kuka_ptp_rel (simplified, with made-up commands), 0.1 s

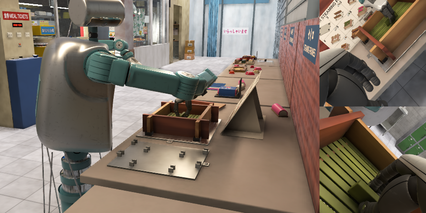R joints 86 12 -79 61 113 -91 -93, 494 -29 49, -2 4 -100, -77 63 4, 9, tips 16 33 124, 21 57 126, 4 56 125. L joints 67 100 -51 132 107 -54 -16, 382 326 167, 0 0 -100, -69 73 0, 27, tips 14 -26 124, 22 -68 125, 4 -69 126. Torso joints 232. Base. Camera -118 -1297 456, 35 90 -25, 93 -36 0

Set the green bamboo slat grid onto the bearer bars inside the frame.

R: PTP_REL {A1 0.41, A2 0.10, A3 0.28, A4 0.37, A5 0.19, A6 -0.35, A7 0.52}
R: GRIP(11.3)
R: SET_thumb({thumb_x 0.0, thumb_y -1.2, thumb_z 0.2})
R: SET_index({index_x -0.2, index_y 1.1, index_z 0.2})
L: PTP_REL {A1 -0.41, A2 0.69, A3 0.34, A4 1.40, A5 -2.95, A6 0.80, A7 5.41}
